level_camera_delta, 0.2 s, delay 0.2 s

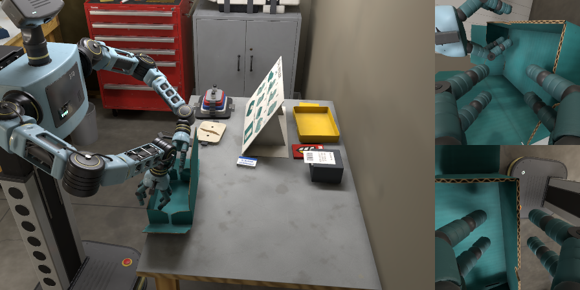R -230 975 1055, -24 97 1, -97 -24 10, 45, tips 18 -31 131, 19 31 131, -19 32 131, -19 -29 131. L -157 930 1187, -13 44 -89, -12 88 45, 39, tips 19 28 131, 19 -28 131, -19 -27 131, -19 29 131. Base. Camera 1826, 0 58 82, 100 1 0

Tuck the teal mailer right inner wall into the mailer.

R500484500500500500501t500499500i500500501m500499500r500499500 L498504499499500500512t500512501i500500500m500500500r500501500 B500500500
